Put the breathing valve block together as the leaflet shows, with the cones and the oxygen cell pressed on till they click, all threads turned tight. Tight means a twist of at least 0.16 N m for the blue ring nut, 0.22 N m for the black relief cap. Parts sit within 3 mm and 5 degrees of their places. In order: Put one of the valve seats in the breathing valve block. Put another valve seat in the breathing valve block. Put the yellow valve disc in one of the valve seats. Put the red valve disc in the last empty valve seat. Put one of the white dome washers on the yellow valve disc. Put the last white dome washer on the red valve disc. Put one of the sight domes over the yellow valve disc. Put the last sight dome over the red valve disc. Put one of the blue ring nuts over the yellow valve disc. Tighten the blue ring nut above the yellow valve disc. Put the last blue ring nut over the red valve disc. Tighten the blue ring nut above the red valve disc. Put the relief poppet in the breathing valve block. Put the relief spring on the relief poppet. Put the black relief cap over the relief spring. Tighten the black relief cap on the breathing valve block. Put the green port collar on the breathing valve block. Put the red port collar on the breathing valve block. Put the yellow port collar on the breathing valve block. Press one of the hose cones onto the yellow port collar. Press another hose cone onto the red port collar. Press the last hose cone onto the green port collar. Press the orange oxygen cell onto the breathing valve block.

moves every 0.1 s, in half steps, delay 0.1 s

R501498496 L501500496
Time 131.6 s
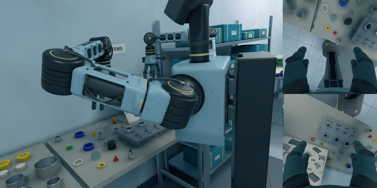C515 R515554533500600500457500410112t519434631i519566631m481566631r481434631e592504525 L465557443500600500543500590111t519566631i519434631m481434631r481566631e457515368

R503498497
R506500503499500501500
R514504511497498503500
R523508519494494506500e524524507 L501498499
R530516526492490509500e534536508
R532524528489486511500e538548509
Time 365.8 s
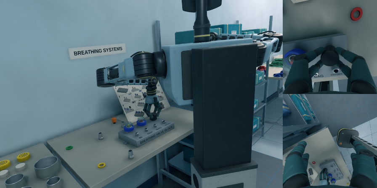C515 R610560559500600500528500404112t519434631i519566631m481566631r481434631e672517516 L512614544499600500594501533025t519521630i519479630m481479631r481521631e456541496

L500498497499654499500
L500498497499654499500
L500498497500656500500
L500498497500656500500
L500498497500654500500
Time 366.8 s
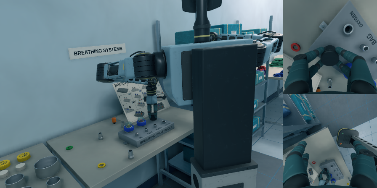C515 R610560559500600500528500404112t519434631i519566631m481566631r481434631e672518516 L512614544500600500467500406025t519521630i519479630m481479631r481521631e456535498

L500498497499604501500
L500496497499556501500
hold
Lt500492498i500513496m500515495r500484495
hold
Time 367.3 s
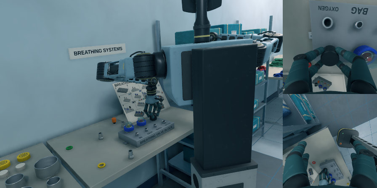C515 R610560559500600500528500404112t519434631i519566631m481566631r481434631e672518516 L512614544499600499428499430025t519521630i519479630m481479631r481521631e456535498

hold
L500498497
Lt499494498i500510497m500512496r500488496
Lt500498499i500503499m500504499r500496499
Lt500501500i500499500m500499500r500501500
Lt500503500i500497500m500497500r500503500
Lt500505500i500495500m500495500r500505500
Lt500504500i500496500
hold
Lr500502500
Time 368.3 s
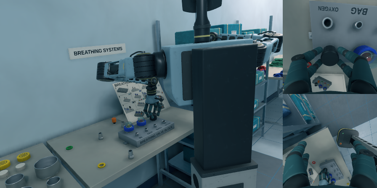C515 R610560559500600500528500404112t519434631i519566631m481566631r481434631e672518516 L512614544499600499428499430036t519527631i519474631m481473631r481527631e456535498

L499498499500492500500t500501500i500499500
L499498499501452499500
L500498497501404499500
L500500497501366501500t499501501
L500500497501350501500
L500500497501346501500i500499500
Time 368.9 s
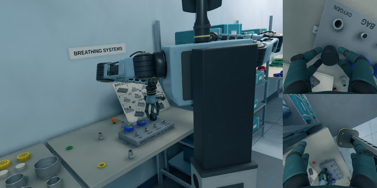C515 R610560559500600500528500404112t519434631i519566631m481566631r481434631e672518516 L512614544500600500474499403038t519528631i519473631m481473631r481528631e456536498

L500500497500346500500e500508497
L500498497500346500500
L499498499501346501500
L499500499501346501500
L499498499501346501500
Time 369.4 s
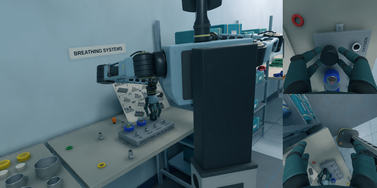C515 R610560559500600500528500404112t519434631i519566631m481566631r481434631e672517516 L512614544499600499576500435039t518528631i519472631m481473631r481528631e456538497

L500500497503344500500
L500498497501344501500e500510497
L500500497501344501500
L499498499501346501500
L500500497501346501500
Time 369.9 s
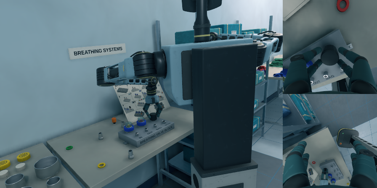C515 R610560559500600500528500404112t519434631i519566631m481566631r481434631e672517516 L512614544499600499592501540039t518528631i519472631m481473631r481528631e456541496

L500500497500346500500
L500500497500346500500e501510499
L499498499501346501500
L499498499501346501500
L500498497501346501500
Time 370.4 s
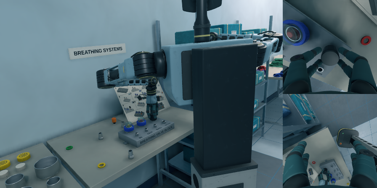C515 R610560559500600500528500404112t519434631i519566631m481566631r481434631e672517516 L512614544499600499504501600039t518528631i519472631m481473631r481528631e456544495

L500500497501344501500
L500500497500352500500t500494500i500504501m500505500r500495500
L501500499500394500500
Lt500494499i500504500r500495499
L500500497t500499500i500505500m500505500r500494500
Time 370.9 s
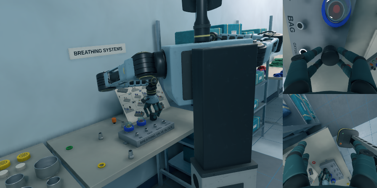C515 R610560559500600500528500404112t519434631i519566631m481566631r481434631e672517516 L512614544500600499419500558032t518524632i519475631m481476631r481524631e456547494

Li500506500m500505500r500498500
Lm500499500r500501500
Lt500496499i500504499m500504499r500495499
Lt500490497i500511496m500513496r500485496
Lt500487496i500515494m500517494r500481494
hold
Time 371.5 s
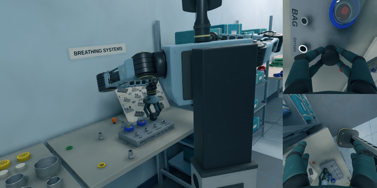C515 R610560559500600500528500404112t519434631i519566631m481566631r481434631e672517516 L512614544500600499417500555026t518522631i519479631m481479631r481521631e456547494

L500498497500508500500t500490497i500515495
L500498497500548500500
L500498497500596500500e499484507
L500498497500634500500
L500498497500650500500t500489497i500517494m500517494r500481493
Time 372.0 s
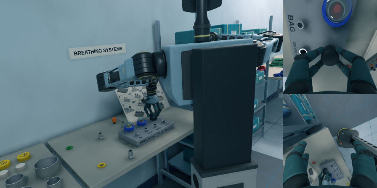C515 R610560559500600500528500404112t519434631i519566631m481566631r481434631e672517516 L512614544499600499431500573025t519521631i519480631m481480631r481521631e456546494

L500498497500654500500t500488496i500519493m500520493r500479492
L500498497499656499500t500486495i500521491m500522491r500477490
L500498497499656499500
L500498497499654499500i500521491
L500498497500654500500e502482507
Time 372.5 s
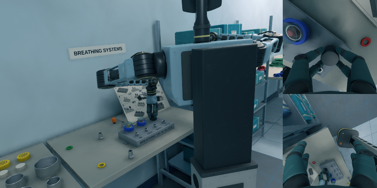C515 R610560559500600500528500404112t519434631i519566631m481566631r481434631e672518516 L512615544499600499544501590024t519520630i519480631m481480631r481520631e456543495

L500498497500654500500
L500498497500656500500
L500498497499656499500
L500498497499654499500
L500498497499654499500
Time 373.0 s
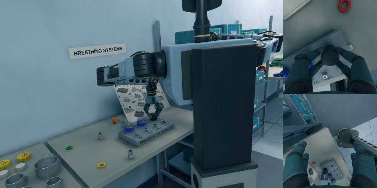C515 R610560559500600500528500404112t519434631i519566631m481566631r481434631e672517516 L512615544499600500600501500024t519520630i519480631m481480631r481520631e456540496

L500498497499654499500
L500498497499656499500
L500498497499656499500e502482507
L500498497500654500500
L500496497500654500500
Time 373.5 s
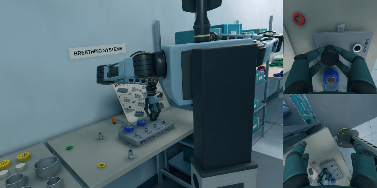C515 R610560559500600500528500404112t519434631i519566631m481566631r481434631e672518516 L512615544500600499543500410024t519520630i519480631m481480631r481520631e456537497

L500496497500654500500
L500498497499656499500
L500498497499648499500t499490497i501518493m501518493r501481493
L500496497500606500500t499492498i501516494m501515495r501483494
L501496496500558500500t498490497i501519493m501518494r501481493
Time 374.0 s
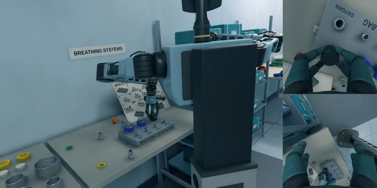C515 R610560559500600500528500404112t519434631i519566631m481566631r481434631e672518516 L512615544500600500440500420024t520520630i519479631m481480630r481520631e456535498

Lt498489496i501522491m501520492r501479491
Lt498488496i501523491m501521492r501477491
Li501523491m501520492r501477491
Li501523491m501520492r501477491
Lt499494498i501512496m501511496r501488496
Lt500501500i500501500m500501500r500501500
Lt500502500i500498500m500498500r500502500
L501498496t499504500i500496500m500496500r500504500
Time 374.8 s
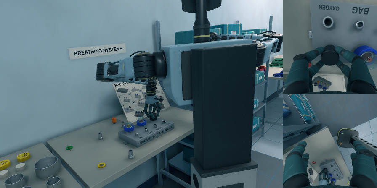C515 R610560559500600500528500404112t519434631i519566631m481566631r481434631e672518516 L512615544500600500429500429027t521520630i519477631m481480631r481522631e456535498

Lt499509500i500492500m500491500r500508500
Lt498510500i500492500m500490500r500508500
Lt498507501i500496500m500492500r500505500
Lt499502501m500497500
L499492499
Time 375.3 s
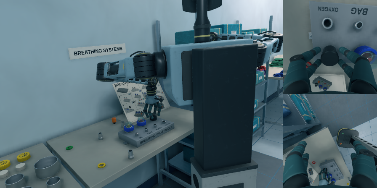C515 R610560559500600500528500404112t519434631i519566631m481566631r481434631e672518516 L512615544500600500428500430044t519531631i519470631m481469631r481529631e456535498

L499478499t500499500m500501500
L500454497
L500428497
L500424497
L500442500
